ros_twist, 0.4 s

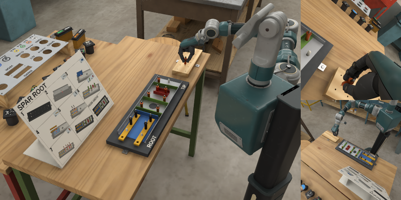R 613 -189 101, 4 2 -100, 86 51 4, 4, tips 16 35 125, 24 53 126, 7 55 126, -10 40 61, -21 40 55. Base. Camera -437 768 1013, 63 -44 -64, -58 -82 0

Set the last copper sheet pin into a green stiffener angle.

twist: {linear: {x: -0.111, y: 0.195, z: -0.015}, angular: {x: 0.00, y: 0.00, z: 0.00}}
gripper: {position: 0.000}
thumb: {thumb_x: 0.000, thumb_y: 0.000, thumb_z: 0.000}
index: {index_x: 0.000, index_y: 0.000, index_z: 0.000}
middle: {middle_x: 0.000, middle_y: 0.000, middle_z: 0.000}
ring: {ring_x: 0.000, ring_y: 0.000, ring_z: 0.000}
little: {little_x: 0.000, little_y: 0.000, little_z: 0.000}
cmd_vel: {linear: {x: 0.000, y: 0.000}, angular: {z: 0.000}}
